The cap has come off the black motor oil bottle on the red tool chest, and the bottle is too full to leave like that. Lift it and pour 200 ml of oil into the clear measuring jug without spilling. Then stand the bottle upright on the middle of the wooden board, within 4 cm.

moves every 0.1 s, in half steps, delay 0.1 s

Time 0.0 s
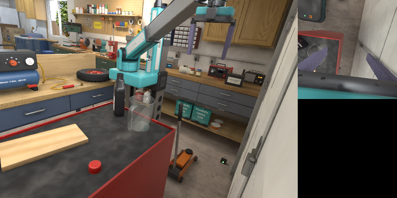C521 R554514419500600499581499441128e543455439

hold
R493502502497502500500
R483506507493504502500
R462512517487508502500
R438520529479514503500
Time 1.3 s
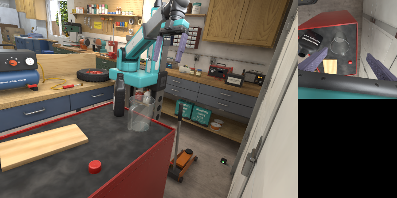C521 R514526438484593468564485424128e517471478

R399528553491520516500
R399528553493522518500
R400530551496526520500
R404532550497528521500
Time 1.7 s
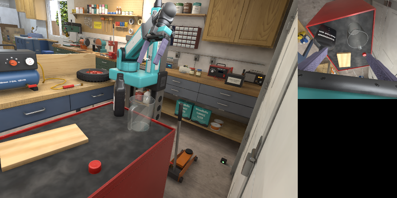C521 R493532449468588465554487417128e507480493

R415534543499530523500
R428534538503530524500
R444530528505530522500
R462526520506528518500
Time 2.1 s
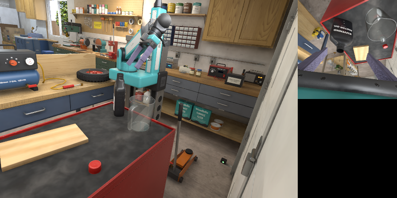C521 R476539458448581474537494407128e503491497

R477518512505522515500
R488510505505514510500
R496506502502508504500
hold
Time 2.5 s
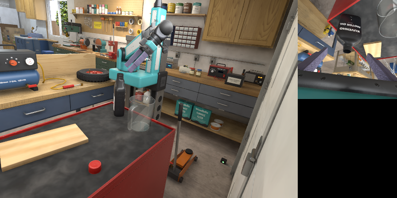C521 R472542460437577485523500403128e505497492

hold
hold
R500512500
R497528500
R496552499
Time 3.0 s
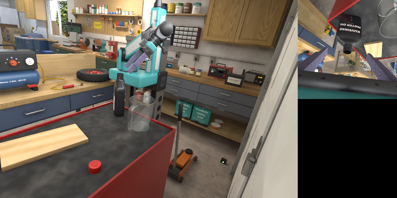C521 R472544461437577485523500403128e505498492

R494572498
R490586497
R485592495
R480594496
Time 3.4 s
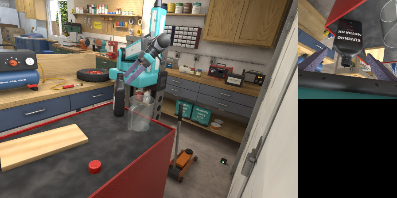C521 R470560460437576485523500403128e504510493

R477592496
R474582493
R472570492
R471556494
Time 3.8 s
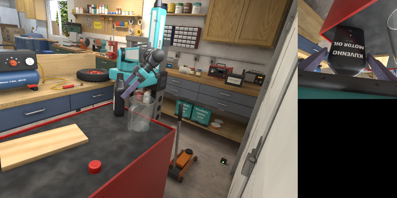C521 R464580459437576485523500403128e499529492

R473544495
R481530494
R488518495
hold
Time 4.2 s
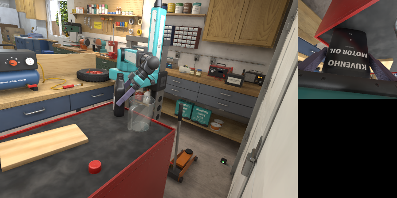C521 R460586458437577485523500403128e495534492

R497502500
R500500500500500500460
R500500500500500500460
R500498500500500500460
hold
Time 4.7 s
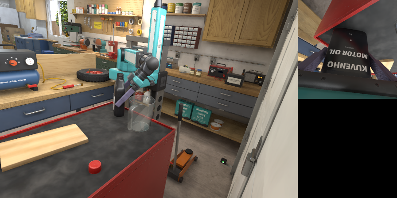C521 R459587458437577485523500403128e495535492

R500500500500500500460
R500500500500500500490
R500498500500500500490
R500492500500500500490
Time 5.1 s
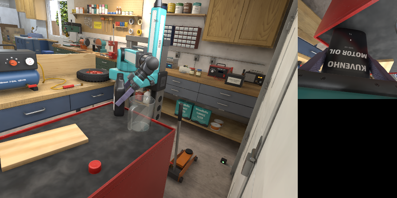C521 R459587458437577485523500403113e495534492

R500480500500500500490
R500462500
R499452502
R502448501
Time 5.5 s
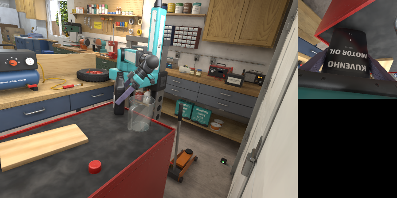C521 R459584458438577485523500403113e495532492

R502452501
R502470501
hold
hold
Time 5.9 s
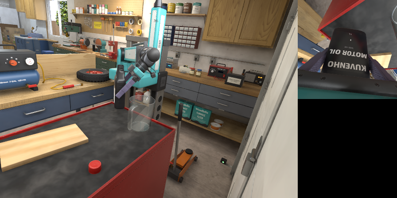C521 R460576458438577485523500403113e495525492

R500494497502496501500
R500492494504492501500
R496492489506486502500
R494492482509480505500
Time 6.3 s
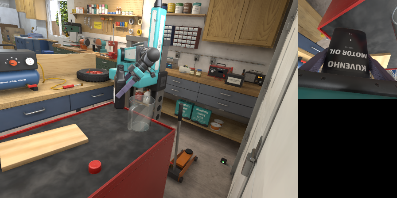C521 R459576457438577485525501403113e495525491

R491490477513474506500
R490488475515470507500
R488488477516468509500
R487488478516468509500
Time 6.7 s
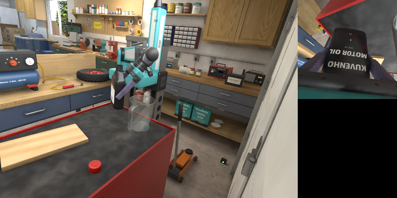C521 R458575452438576480542511410113e493525490

R488486477516468512500
R488486477518470513500
R491484477517470514500
R491484477515472516500
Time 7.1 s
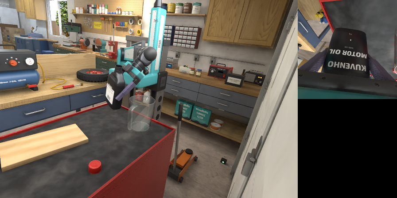C521 R454573447437574475562528426113e491524488

R491482479515472516500
R494482479516472519500
R495482478514472520500
R498482477514472520500
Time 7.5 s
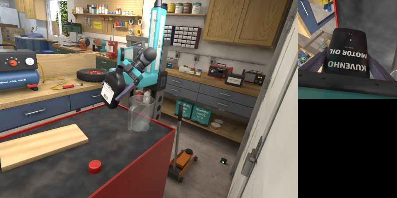C521 R453570442434569470571544444113e492525487

R501480477514474520500
R504478477513474522500
R507476477512474523500
R508474475510474525500
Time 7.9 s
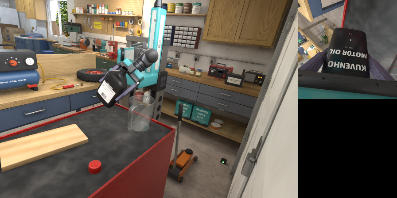C521 R453567437430562463572559464113e494527486

R510474477509476526500
R512476476508478525500
R514478481506480521500
R512482484504484517500
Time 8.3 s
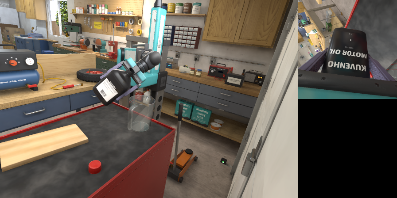C521 R455563432427553456566572479113e497528486

R508486491504490511500
R505490494502494507500
hold
hold
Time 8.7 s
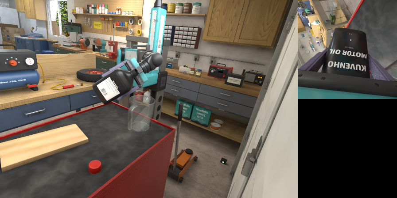C521 R456561429427548451561578486113e499530487

R500494503499500502500
hold
hold
R495494503502500510500
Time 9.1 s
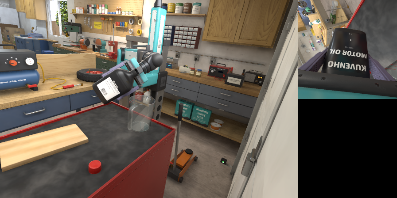C521 R456561429427547451560579486113e499530487

R487492502504500520500
R483486504506500529500
R482480506507500535500
R485474505508500536500
